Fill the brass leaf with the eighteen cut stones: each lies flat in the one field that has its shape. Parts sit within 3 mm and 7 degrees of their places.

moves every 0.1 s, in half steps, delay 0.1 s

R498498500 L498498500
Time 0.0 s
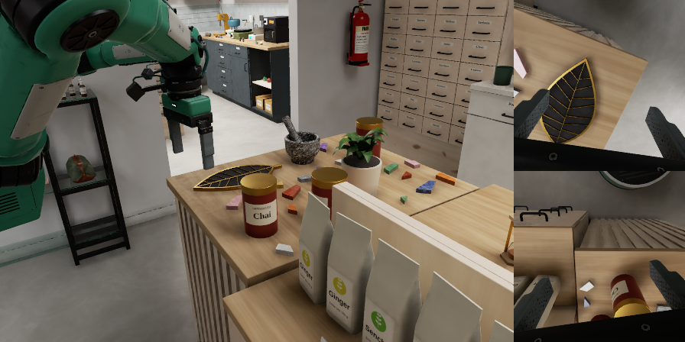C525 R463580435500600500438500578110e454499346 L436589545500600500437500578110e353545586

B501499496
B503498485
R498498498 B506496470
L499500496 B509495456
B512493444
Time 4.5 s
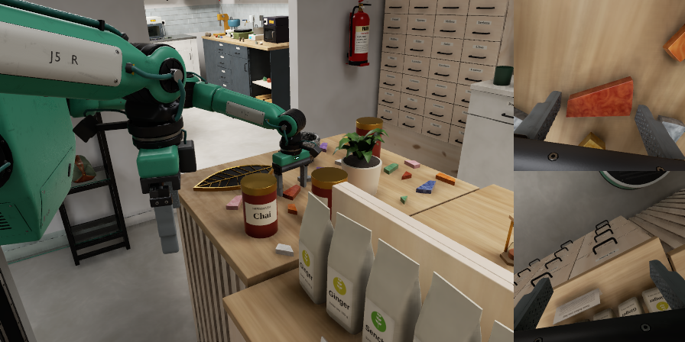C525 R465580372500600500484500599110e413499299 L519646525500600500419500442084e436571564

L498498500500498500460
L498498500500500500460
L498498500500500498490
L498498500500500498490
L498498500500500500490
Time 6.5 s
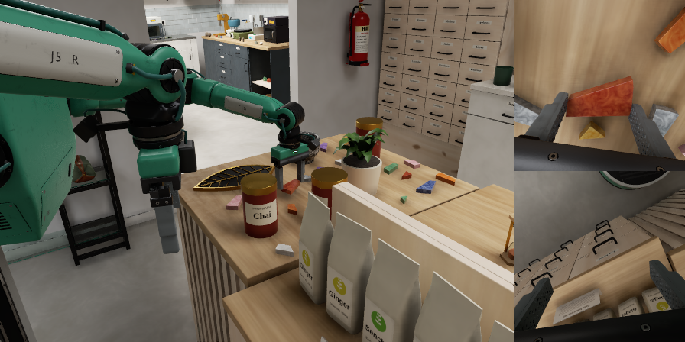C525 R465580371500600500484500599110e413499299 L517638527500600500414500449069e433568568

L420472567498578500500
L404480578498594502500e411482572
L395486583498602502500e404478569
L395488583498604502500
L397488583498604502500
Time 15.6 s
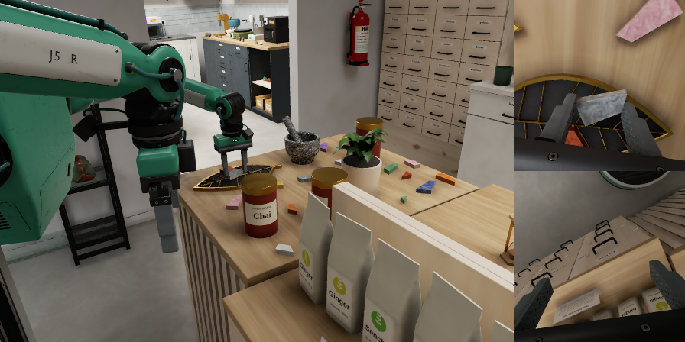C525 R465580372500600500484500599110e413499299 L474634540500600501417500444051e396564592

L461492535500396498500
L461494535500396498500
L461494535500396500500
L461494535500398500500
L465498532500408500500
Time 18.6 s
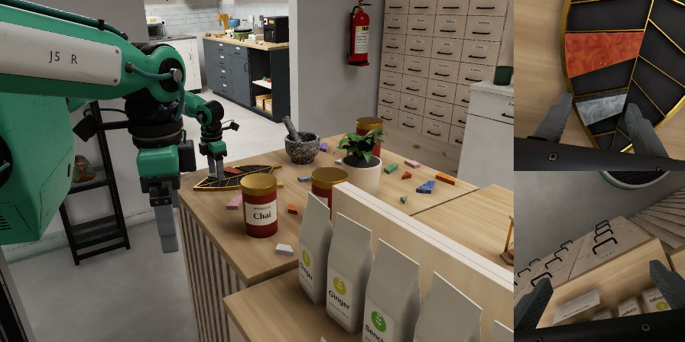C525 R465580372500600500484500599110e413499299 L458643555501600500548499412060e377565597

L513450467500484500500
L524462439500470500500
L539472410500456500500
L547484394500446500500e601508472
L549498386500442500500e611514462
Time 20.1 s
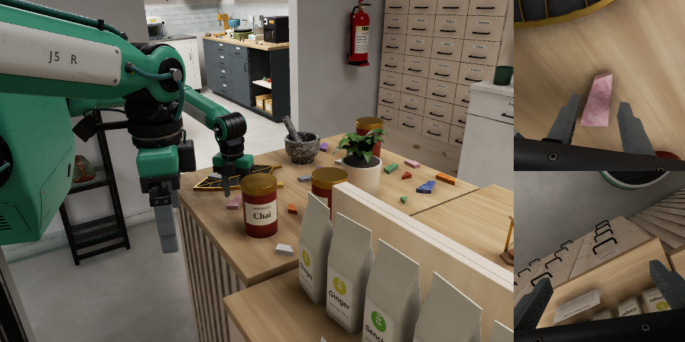C525 R465580372500600500484500599110e413499299 L477642513500600500595500469042e416572581

hold
hold
L498498502
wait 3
L498510498
L498520498
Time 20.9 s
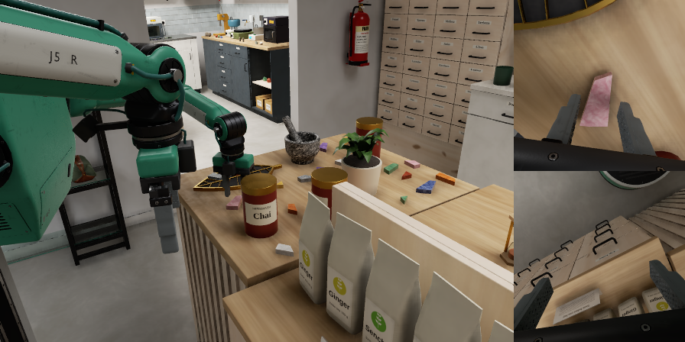C525 R465580372500600500484500599110e413499299 L477642513501600500595500469042e415572581

L496520499
L498510500
L498504500
hold
hold
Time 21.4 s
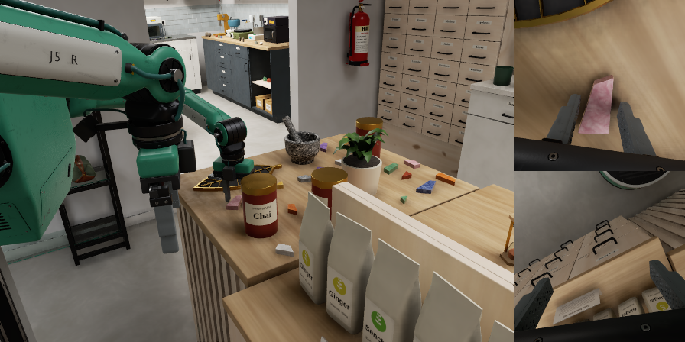C525 R465580372500600500484500599110e413499299 L477646513500600500595500469042e416574581

L498498500500500498460
L498498500500500498460
L498500500500500500469
hold
hold
hold
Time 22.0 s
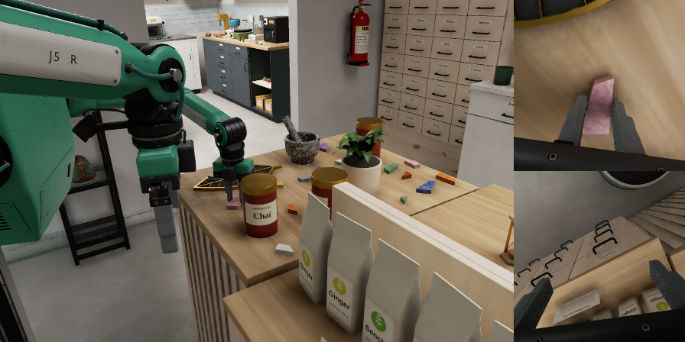C525 R465580372500600500484500599110e413499299 L477646513501600500595499469028e415574581

L498476502
L496454511500498500500
L494446538500490500500
L488456569500482500500
L485468602500476500500
L482476619500472500500e425476537
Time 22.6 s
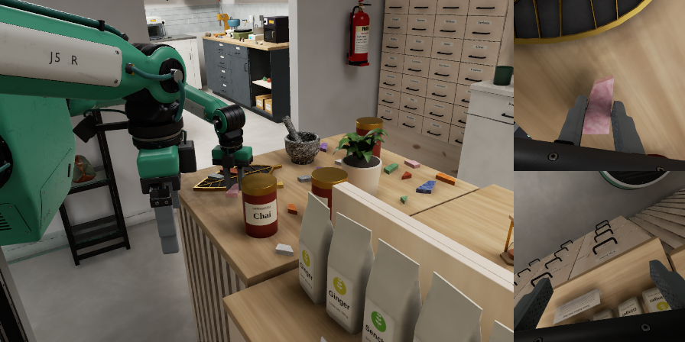C525 R465580371500600500484500599110e413499299 L476636523501600500597499478028e406569587

L485490610500472500500
L487500590502478500500
L490518559502486500500
L494528534502492500500
L496522511
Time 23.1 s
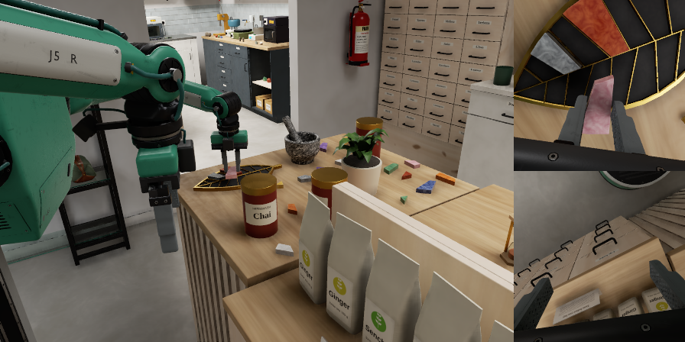C525 R465580372500600500484500599110e413499299 L473637546501600501600499497028e393567593

L498508502
L498498498500500500500
L498498498
hold
hold
hold
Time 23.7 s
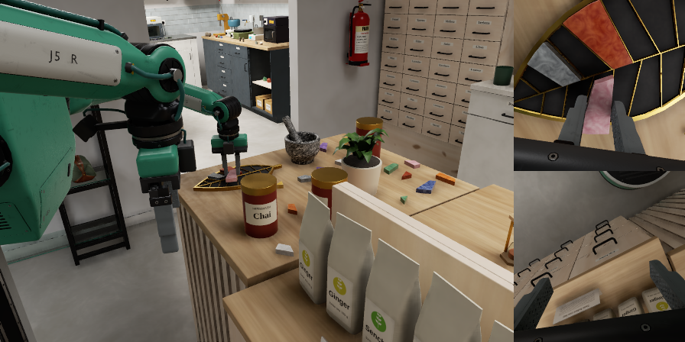C525 R465580372500600500484500599110e413499299 L473639547500600501600500498028e393567593

L500498498
hold
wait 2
L498508498
L498516498500498498500
L498520498
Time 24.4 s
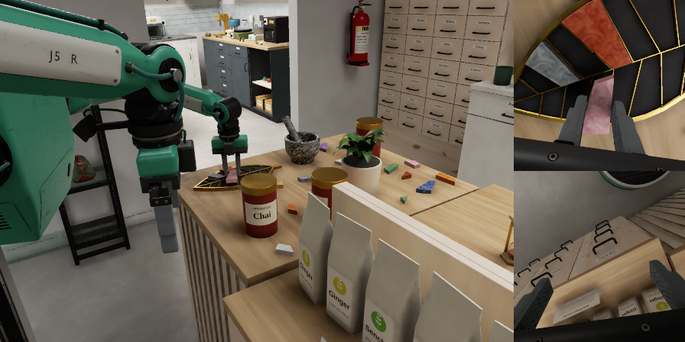C525 R465580372500600500484500599110e413499299 L473641546501600501600499498028e393568592

L498516500
L498510500
L500504498500500500510
L500500498500500500509
hold
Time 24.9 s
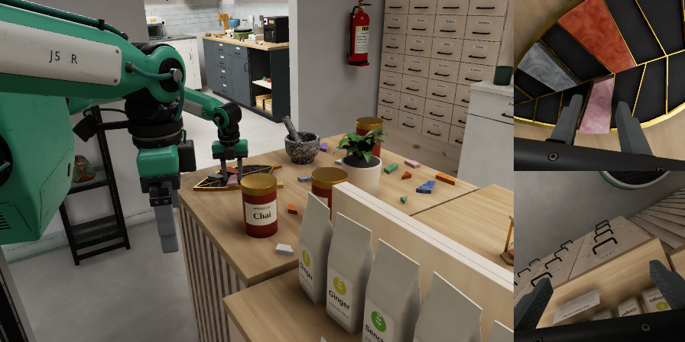C525 R465580372500600500484500599110e413499299 L473644546501600501600499499037e394569592

hold
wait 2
L502472498500502500500
L511450496500508500497
L543448489500522500500
L577464478500540500500e572492473
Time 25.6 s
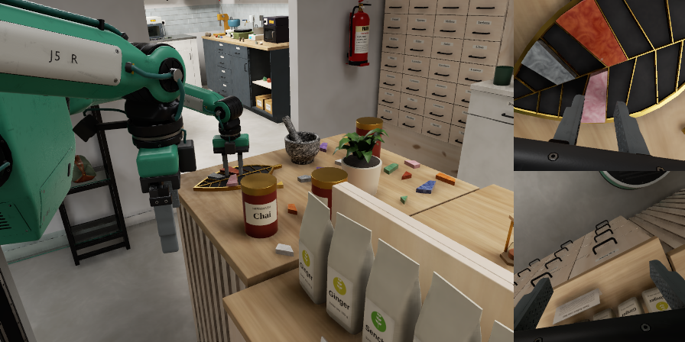C525 R464580372500600500484500599110e413499299 L477636546501600501600499492034e396568592

L609480471500556500500e602496456
L624494468500562500500
L622510467500562500500
L609520471500556500500
L574532479500540500500
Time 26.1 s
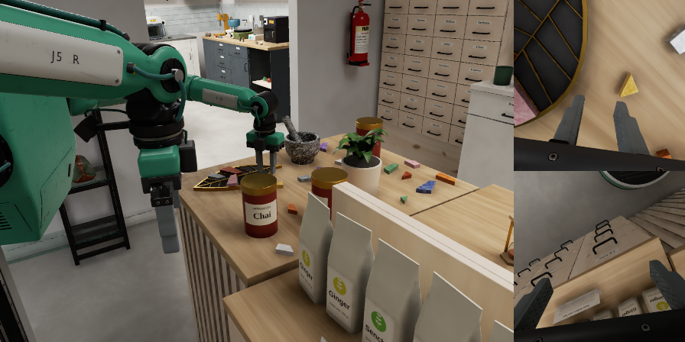C525 R465580372500600500484500599110e413499299 L506636538500600500583500444034e422569577

L539536489502522498500
L512526498
L502510502500502498500
hold
L498500500
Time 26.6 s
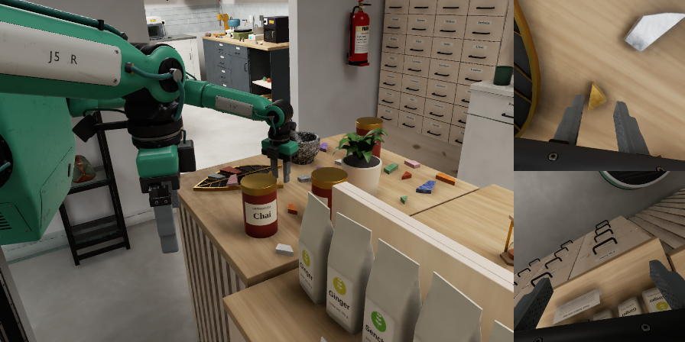C525 R465580372500600500484500599110e413499299 L512641536501600500576499436034e427571573

L498502498
L498512500
L496520501
L496520501
L498510500
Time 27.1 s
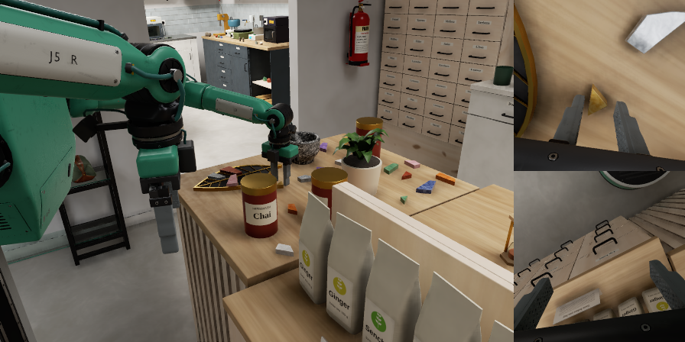C525 R465580372500600500484500599110e413499299 L512645536501600500577499436034e427573573

L498504500
hold
L498498498500500500466
hold
L498498500
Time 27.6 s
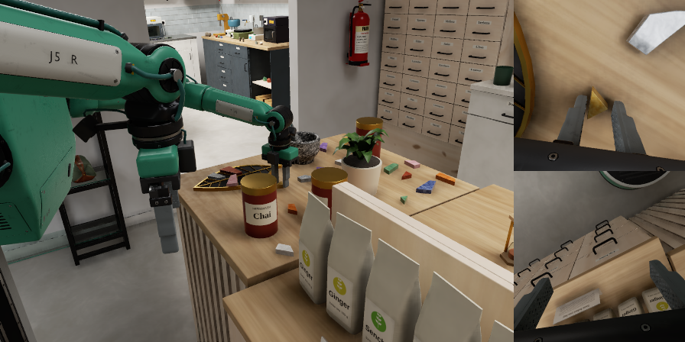C525 R465580372500600500484500599110e413499299 L512646536501600500577499436020e427573573

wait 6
L496498501
hold
hold
hold
L498476500500502500500
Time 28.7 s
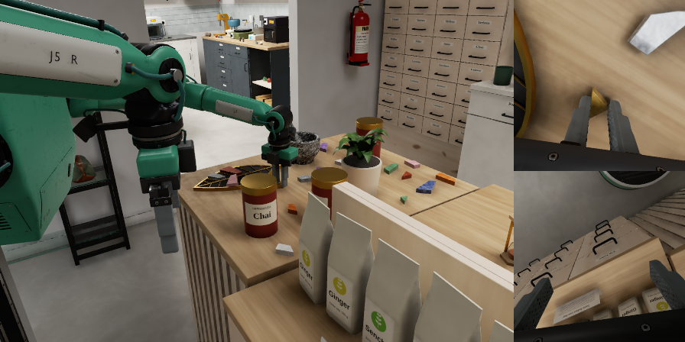C525 R465580372500600500484500599110e413499299 L512646537501600500577499436020e427573573

L497456507500506500500
L490448526500526498500
L480458550500550500500
L473472576500574500500
L469480591500588500500
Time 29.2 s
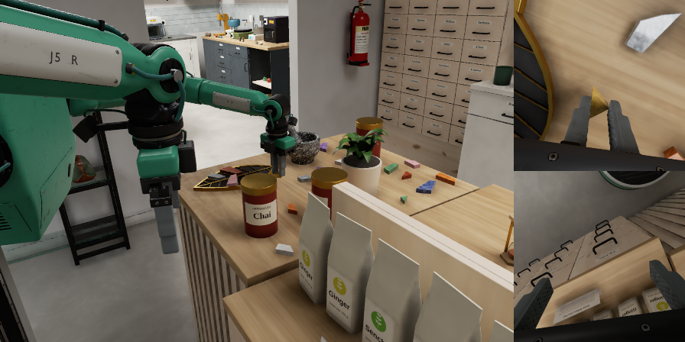C525 R465580371500600500484500599110e413499299 L509636544501600500558499418020e421569578

L466484597500594500500e455484532
L466486595502596500500e454480530
L468496583502586500500
L473506568502570502500
L483520544500546502500
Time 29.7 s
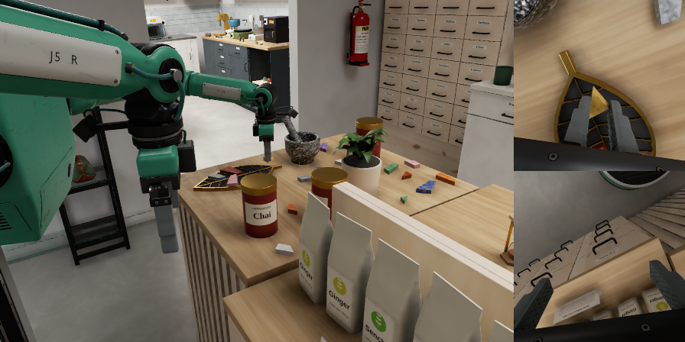C525 R465580372500600500484500599110e413499299 L501634567501600500483500402020e409566586

L490528526500526500500
L495522509
hold
hold
L498496498500502500500
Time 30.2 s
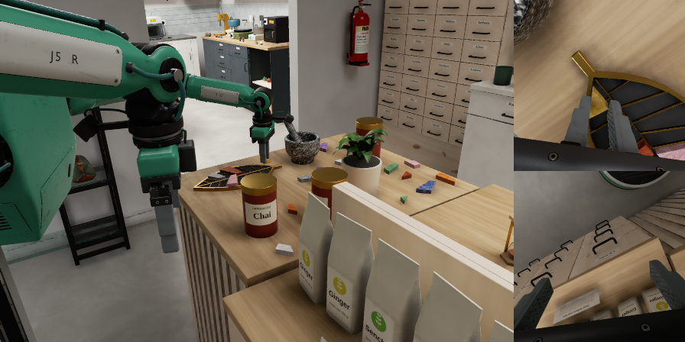C525 R465580372500600500484500599110e413499299 L500639572501600500466500406020e408567586

L498498498
hold
hold
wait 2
L500496498
hold
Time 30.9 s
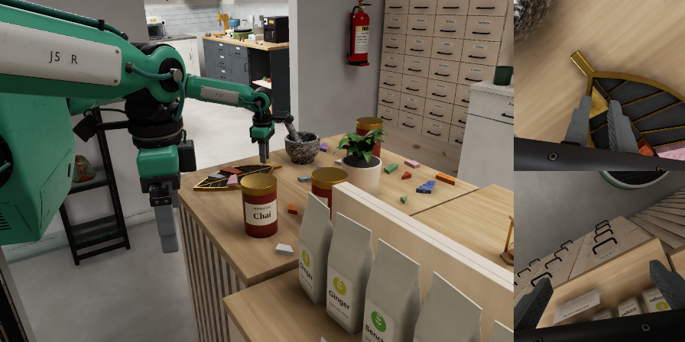C525 R465580372500600500484500599110e413499299 L500639572501600500466500406020e408567586

hold
L498498498
hold
L498504498
L498512500500498500500
L498518500
L498520498
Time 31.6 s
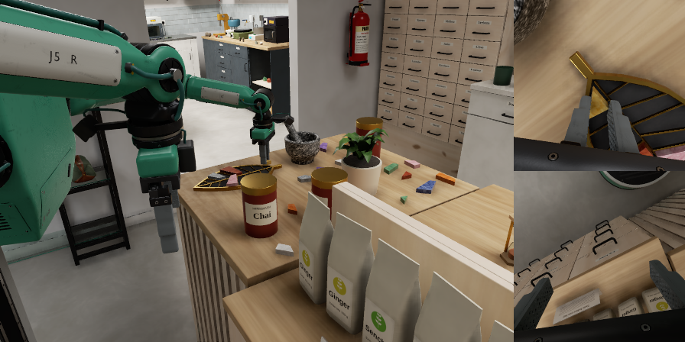C525 R465580372500600500484500599110e413499299 L500641572501600500466500406020e409568586

L498514498
L498508498
L498500500500500500510
L498498498500500500509
hold
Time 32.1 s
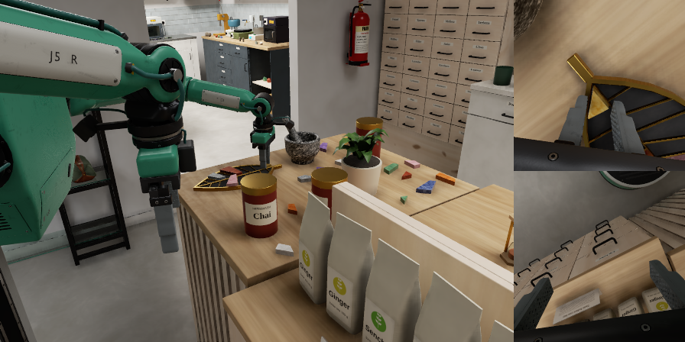C525 R465580372500600500484500599110e413499299 L500644572500600500466500406029e409569586

L498498498
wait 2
L500478498
L503458495500498500513
L522450484500490498500
L541458468500480500500
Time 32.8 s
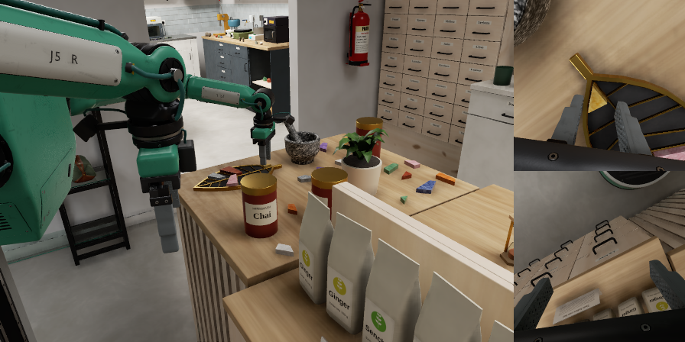C525 R465580372500600500484500599110e413499299 L502637571501600500469500405042e410567585

L568470448500470500500
L584484437500462500500
L592498431502458500500
L592506431502456500500
L580516437500462498500
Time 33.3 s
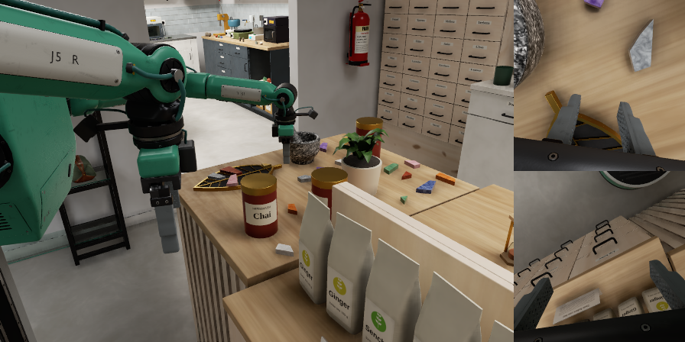C525 R465580372500600500484500599110e413499299 L523635555500600500502500400042e431568570

L566524450500468498500
L541530468500480498500
L522530484502490498500
L506520497
L498506498500498500500
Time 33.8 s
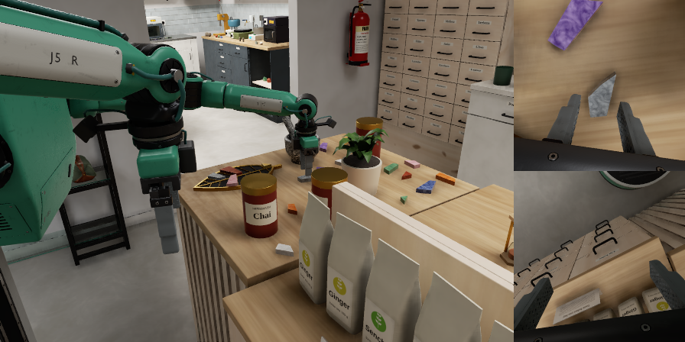C525 R465580372500600500484500599110e413499299 L534641547501600500518500402042e441572558

L496498501
hold
L498500500
L498510498
L496520499
L496518501
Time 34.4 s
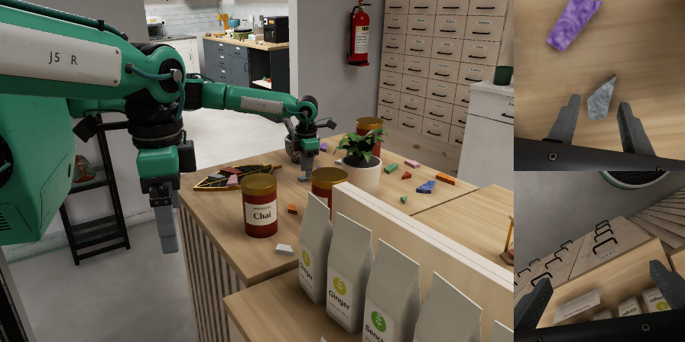C525 R465580372500600500484500599110e413499299 L533643547501600500519500402042e441573558

L496510501
L498504500500498498500
hold
L498498500500500500500
hold
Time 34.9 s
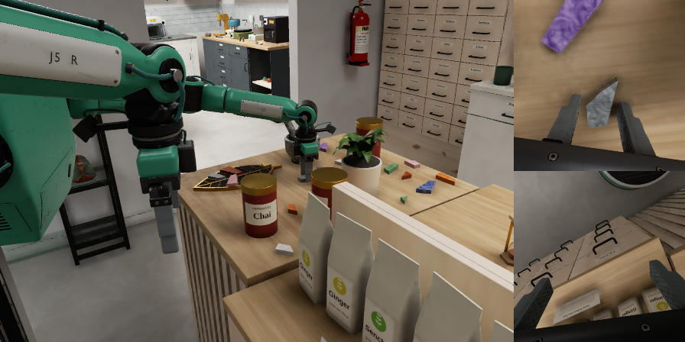C525 R465580372500600500484500599110e413499299 L533646547501600500520499402042e441574558

L498498498500500500460
L496498501500500500460
L496498501500500500461
hold
hold
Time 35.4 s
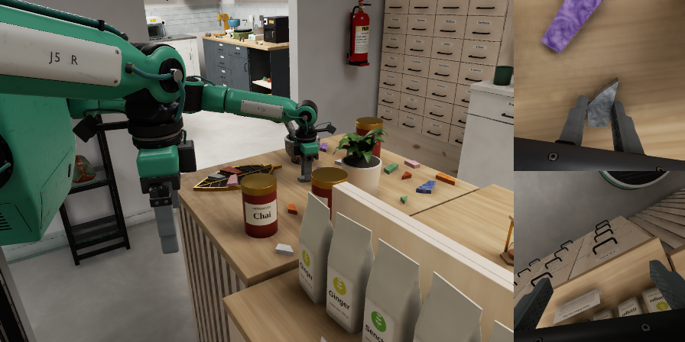C525 R465580372500600500484500599110e413499299 L533646547501600500519500402026e441574558

hold
L496476501
L492456501500506500500
L479448508500526498500
L460458515500550500500
L441470524500572500500
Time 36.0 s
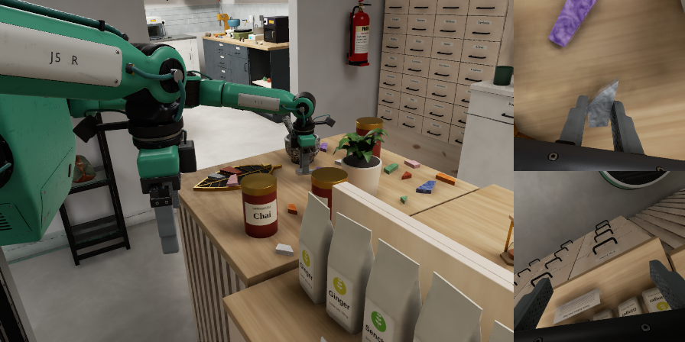C525 R465580371500600500484500599110e413499299 L529637549501600500502500400026e437570564

L432484528498588500500
L426488531498594500500e441486557
L426488529500596500500
L426488529500596500500
L428490529500592502500
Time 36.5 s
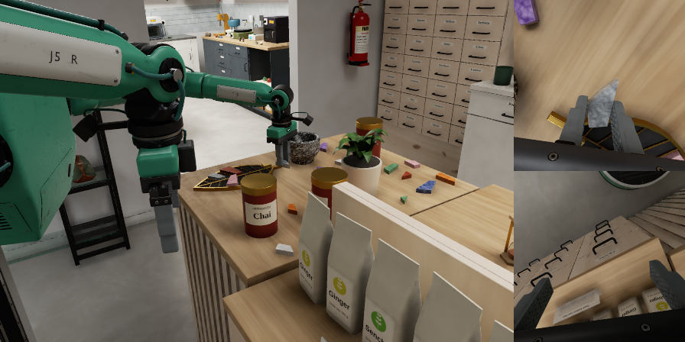C525 R465580372500600500484500599110e413499299 L511634556502600500427501431026e420566579

L435498525500582502500
L449508519500568500500
L466522512500546500500
L479528508500526500500
L490520502500512502500
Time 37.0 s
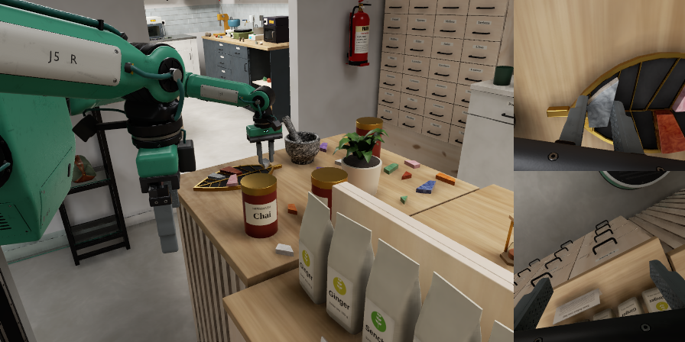C525 R465580372500600500484500599110e413499299 L500637561501600499403501477026e410567585

L496508501
L500498498500500500500
hold
L498498498
L498508500
L498518500500498502500
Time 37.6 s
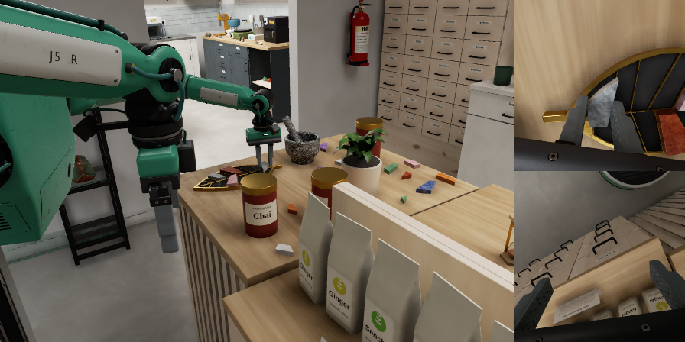C525 R465580372500600500484500599110e413499299 L500639561501600499402501479026e410568585

L498520500
L498516498
L498510498
L498504498500500500510
L498500500500500500509
